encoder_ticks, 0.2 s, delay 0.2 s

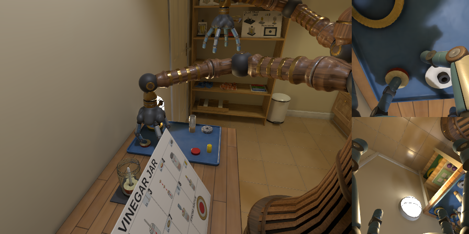R joints 55 110 -79 93 110 -99 -48, 688 -321 359, 0 0 -100, 0 100 0, 195, tips 0 -110 179, 109 0 179, 0 109 179, -109 0 179. L joints -34 84 95 81 -85 -83 7, 787 299 26, 0 1 -100, -58 -82 -1, 61, tips 0 40 179, 145 0 158, 0 -41 179, -146 0 157. Torso joints 310. Base. Camera 299 912 586, 44 -75 -50, -87 -50 -2
2674,3295,1149,3110,3304,921,1502,195,0,-110,179,109,0,179,0,109,179,-109,0,179,1661,3006,3131,2968,1083,1098,2131,61,0,40,179,145,0,158,0,-41,179,-146,0,157,310,0,0,2048

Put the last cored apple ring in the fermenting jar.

2673,3295,1149,3111,3304,921,1502,195,0,-110,179,109,0,179,0,109,179,-109,0,179,1714,3009,3118,2909,1077,1087,2138,60,0,40,179,146,0,158,0,-39,179,-146,0,157,311,0,0,2048
